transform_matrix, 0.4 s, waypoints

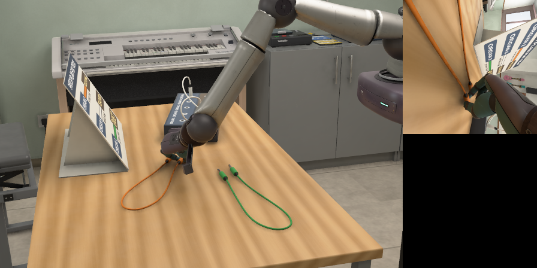R 633 -174 14, -37 -63 -68, 86 -51 0, 0, tips 15 37 124, 16 59 126, 7 44 69, -10 40 61, -21 39 55. Base. Camera 872 1289 615, -19 -92 -34, -98 21 -3
matrix: 0.346 0.861 -0.372 0.633 0.588 -0.508 -0.629 -0.174 -0.731 -0.002 -0.683 0.014; gripper: 0.000; thumb: 0.015 0.037 0.124; index: 0.016 0.059 0.126; middle: 0.007 0.044 0.069; ring: -0.010 0.040 0.061; little: -0.021 0.039 0.055
base: 0.000 0.000 0.000

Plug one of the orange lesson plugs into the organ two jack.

matrix: 0.458 0.836 -0.302 0.636 0.578 -0.539 -0.613 -0.194 -0.675 0.106 -0.730 0.074; thumb: 0.017 0.052 0.119; index: 0.019 0.041 0.119; middle: 0.007 0.044 0.065; ring: -0.010 0.041 0.058; little: -0.021 0.040 0.053
